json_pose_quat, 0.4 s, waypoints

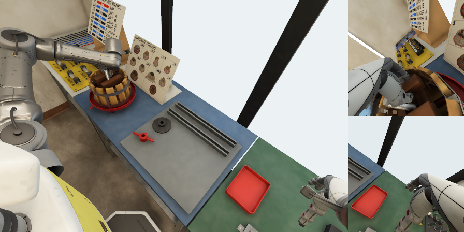R 558 -359 305, 0 0 -100, 100 0 0, 104, tips 9 -10 133, 25 112 135, 7 113 135, -11 113 131. L 521 675 171, -13 6 -99, 9 -99 -7, 31, tips 15 -26 134, 25 -73 135, 7 -73 135, -11 -47 60. Base. Camera 211 -175 782, 47 44 -77, 71 -70 3
{"right": {"position": [0.558, -0.359, 0.305], "rotation": [0.001, -0.707, -0.707, 0.001], "gripper": 0.104, "thumb": [0.009, -0.010, 0.133], "index": [0.025, 0.112, 0.135], "middle": [0.007, 0.113, 0.135], "ring": [-0.011, 0.113, 0.131]}, "left": {"position": [0.521, 0.675, 0.171], "rotation": [0.031, -0.996, -0.048, 0.063], "gripper": 0.031, "thumb": [0.015, -0.026, 0.134], "index": [0.025, -0.073, 0.135], "middle": [0.007, -0.073, 0.135], "ring": [-0.011, -0.047, 0.060]}, "base": [0.000, 0.000, 0.000]}

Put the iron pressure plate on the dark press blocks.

{"right": {"position": [0.558, -0.360, 0.305]}, "left": {"position": [0.522, 0.675, 0.177], "gripper": 0.038, "thumb": [0.014, -0.024, 0.134], "index": [0.025, -0.077, 0.135], "middle": [0.007, -0.078, 0.135], "ring": [-0.011, -0.044, 0.070]}}
